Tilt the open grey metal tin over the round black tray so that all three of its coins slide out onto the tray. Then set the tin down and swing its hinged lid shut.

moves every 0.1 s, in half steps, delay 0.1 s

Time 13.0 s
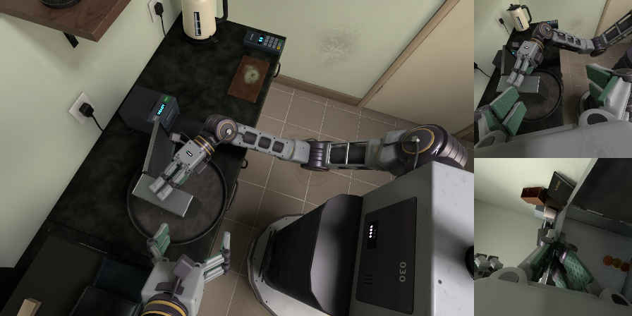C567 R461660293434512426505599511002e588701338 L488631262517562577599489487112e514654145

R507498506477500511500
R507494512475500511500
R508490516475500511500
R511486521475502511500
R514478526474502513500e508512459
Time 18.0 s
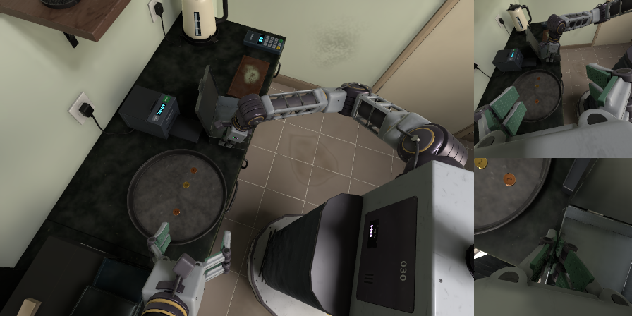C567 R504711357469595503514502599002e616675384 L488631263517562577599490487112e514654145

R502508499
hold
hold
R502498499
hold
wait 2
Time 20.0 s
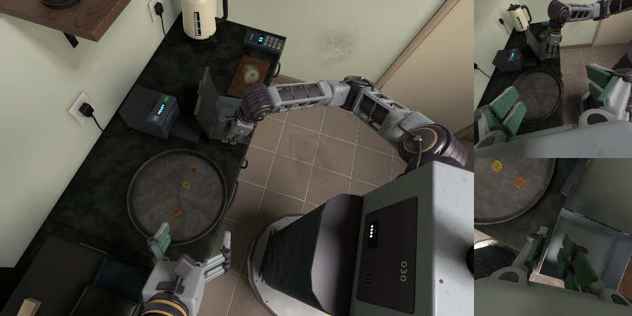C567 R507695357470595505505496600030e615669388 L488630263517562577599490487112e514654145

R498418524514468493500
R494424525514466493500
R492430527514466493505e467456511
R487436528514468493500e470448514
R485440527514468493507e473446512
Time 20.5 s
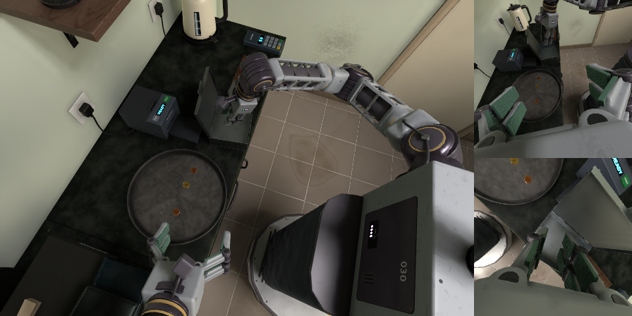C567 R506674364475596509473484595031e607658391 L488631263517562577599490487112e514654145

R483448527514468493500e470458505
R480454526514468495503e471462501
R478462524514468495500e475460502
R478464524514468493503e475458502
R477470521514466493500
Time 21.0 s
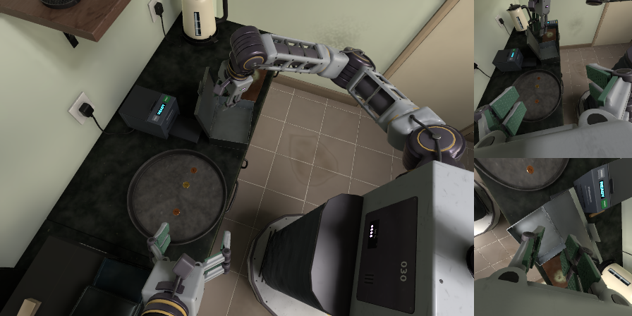C567 R501661372478596514445475580041e601646393 L488630263517562577599490487112e514654145

R475474519515466495500
R476482517515468495500
R476486513514468493500
R477490511514468493500
R475494509514468495500
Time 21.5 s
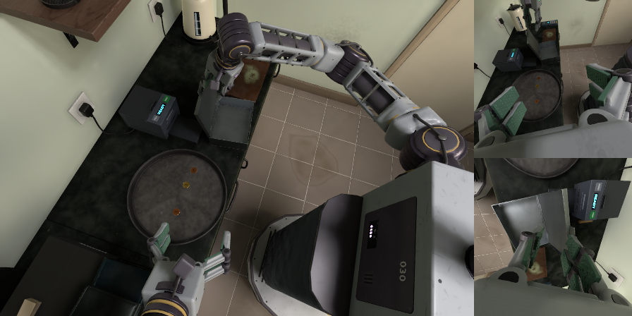C567 R493656377479596520421471555044e594640392 L488630263517562577599490487112e514654145

R478496507515468495500
R480498506515468495500
R483500502514470495500
R485502501512474494500
R490498500507480497500
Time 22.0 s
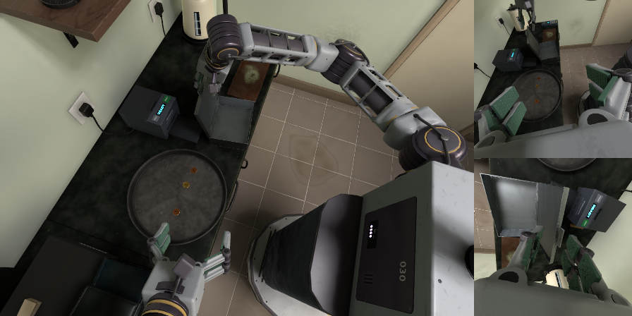C567 R487656379478594526407472522044e590638390 L488631263517562577599490487112e514654145

R496498501504488499500
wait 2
R502496499500500500500
hold
R500498498
R500508502
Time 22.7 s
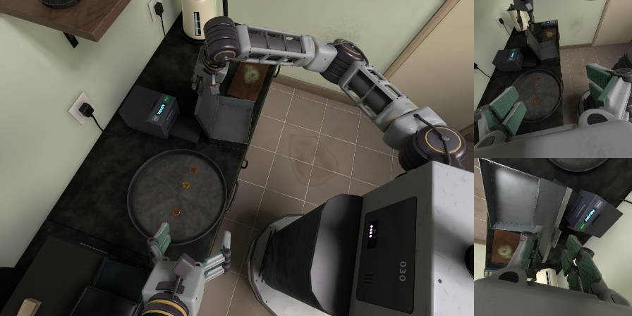C567 R485656380477593527405473514044e589638390 L488631263517562577599490487112e514654145

R494520507
R489534512501498502500
R489542514501498504500
R501540513501498504500
R517530508501498504497
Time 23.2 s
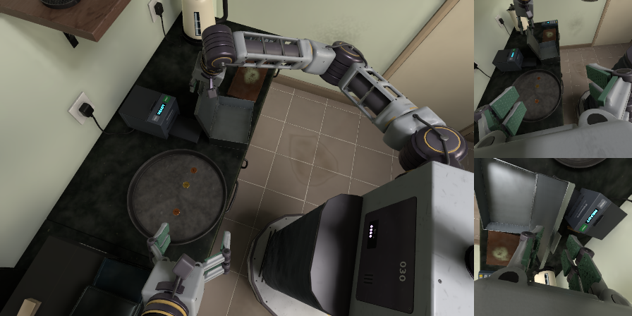C567 R483663382476593528405472513044e590640390 L488631263517562577599490487112e514654145

R539510499498498508500
R557494493495498511495
R574494493493498513500
R582502492491496514497
R580514492491496514500
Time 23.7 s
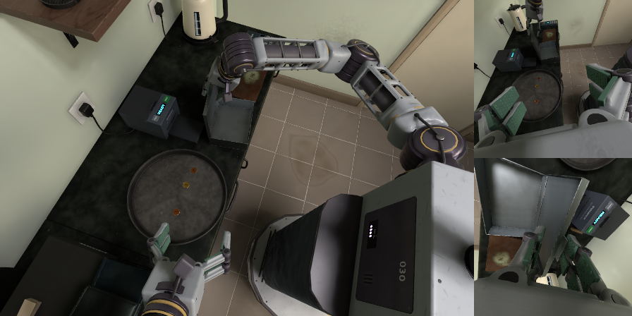C567 R496667382466591524408463512037e613640397 L488630262517562577599490487112e514654145

R574524491491496514500
R568532491491494514500
R565538493492494517500
R563546492492496517500
R561554494490494516500
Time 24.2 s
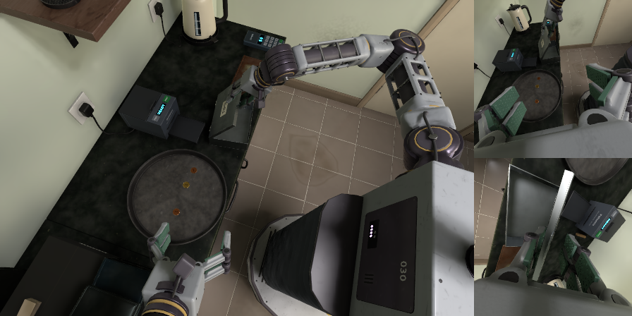C567 R513675380453587516413451511036e637633398 L488631263517562577599490487112e514655145

R555558494491494514500
R546556496492494515500
R536552496495496513500
R525544498500498510500
R515536495501500506500
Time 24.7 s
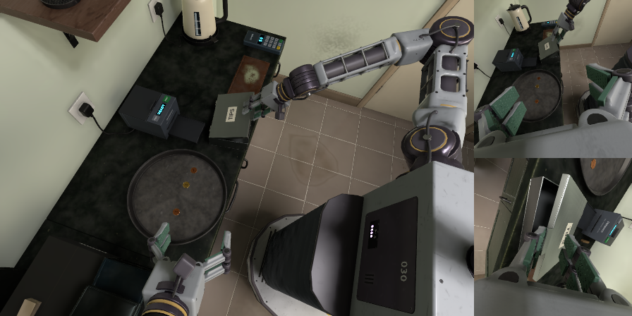C567 R527691379441580508420440510036e657618393 L488630263517562577599490487112e514655145

R509530498501500504500
R505528497501500504500
R502526499501500504500
R502524499501500504500
R502524499
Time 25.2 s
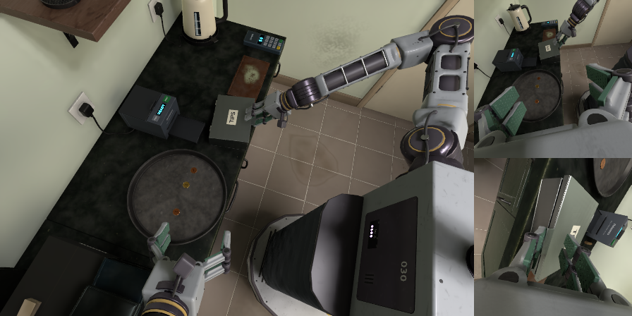C567 R529700378437577508424436510036e657618393 L488630263517562577599490487112e514655145

R502524499
R500520498
R503514497
hold
hold
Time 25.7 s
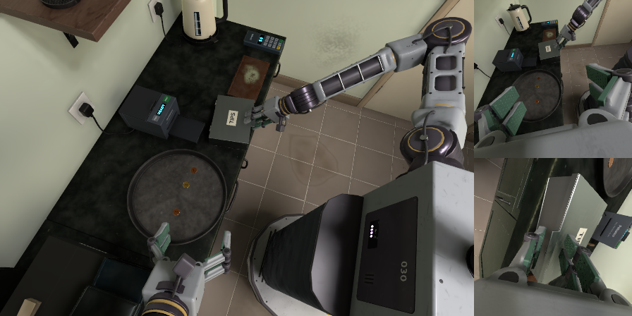C567 R529706378435576509425435509037e656620394 L488630263517562577599490487112e514655145

hold
R511488496
R522472495499500496511
R532448495498500491500
R539434493497500485538
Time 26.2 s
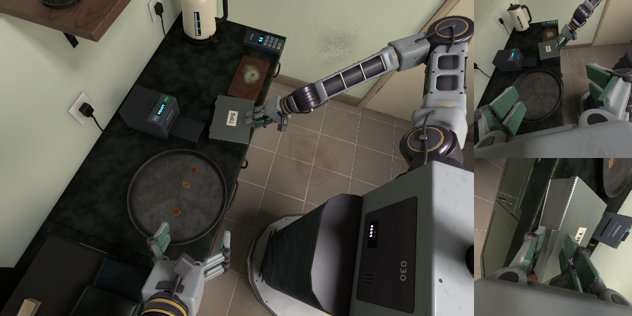C567 R532703378437577508423437510044e660615392 L488631263517562577599489487112e514655145

R537430492497500477500
R533432491497500470529
R529432492495500468500
R528432494495498470500
R522446495497498479500
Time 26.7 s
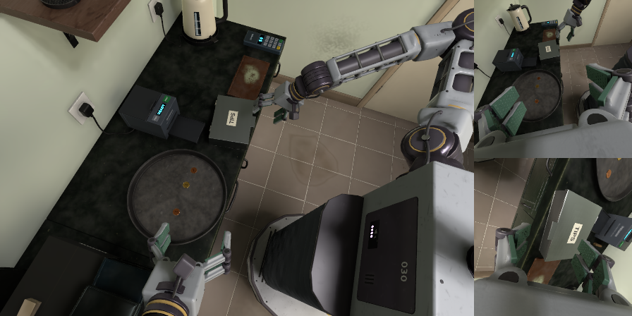C567 R540687377455589507412454512085e663610389 L488630263517562577599490487112e514655145

R515462495497500485500
R509478496
hold
hold
hold
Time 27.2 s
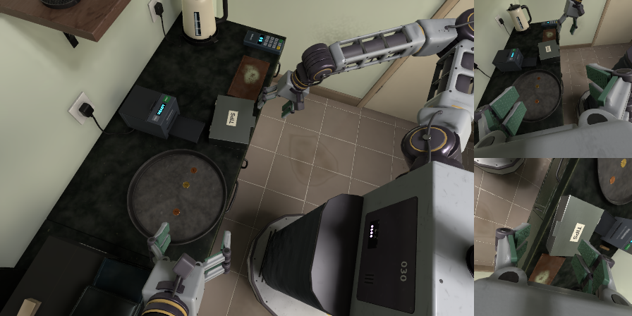C567 R543678376466594504407465512085e662610389 L488630263517562577599490487112e514655145

hold
hold
hold
hold
hold
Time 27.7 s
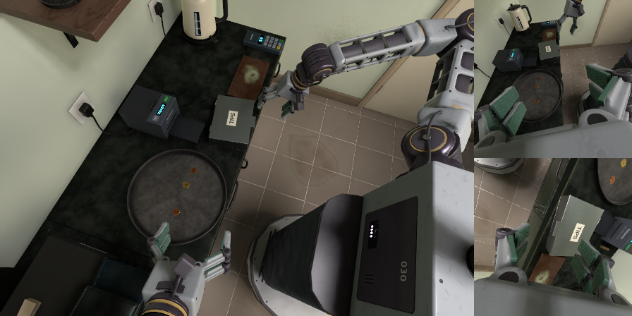C567 R543678376466594504407465512085e662610389 L488631263517562577599490487112e514655145

hold
hold
hold
hold
hold
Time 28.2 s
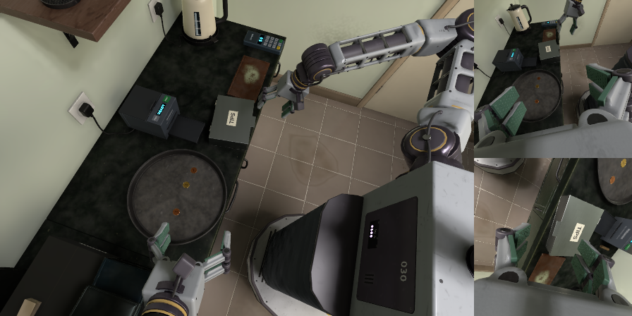C567 R543678376466594504407465512085e662610389 L488630263517562577599490487112e514655145

done
